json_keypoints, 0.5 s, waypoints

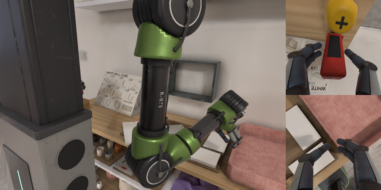R 458 -351 903, 35 -29 -89, -53 -85 7, 18, tips 0 -18 146, 12 17 146, -12 17 147. L 506 712 952, 42 2 -91, -4 100 0, 59, tips 0 38 146, 12 -38 147, -12 -38 147. Base. Camera -293 -414 1314, 79 54 -30, 57 -82 1
{"right": {"points": [415.3, -316.4, 1009.7, 467.5, -335.0, 901.5, 447.6, -367.2, 904.1], "thumb": [0.0, -18.1, 145.7], "index": [11.5, 16.8, 146.5], "middle": [-11.5, 17.1, 146.7]}, "left": {"points": [455.7, 709.3, 1060.4, 504.3, 751.3, 951.6, 507.8, 672.1, 951.5], "thumb": [0.0, 38.5, 145.7], "index": [11.5, -37.9, 146.7], "middle": [-11.5, -38.0, 146.6]}, "base": [0.0, 0.0, 0.000]}

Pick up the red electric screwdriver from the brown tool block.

{"right": {"points": [415.3, -316.4, 1009.7, 467.6, -334.8, 901.5, 447.4, -367.4, 904.1], "thumb": [0.0, -18.3, 145.8], "index": [11.5, 17.4, 147.0], "middle": [-11.5, 17.7, 147.1]}, "left": {"points": [455.7, 709.3, 1060.4, 504.7, 742.4, 951.6, 507.4, 681.0, 951.5], "thumb": [0.0, 28.6, 145.8], "index": [11.5, -28.7, 146.7], "middle": [-11.5, -28.7, 146.7]}, "base": [0.0, -0.1, 0.000]}
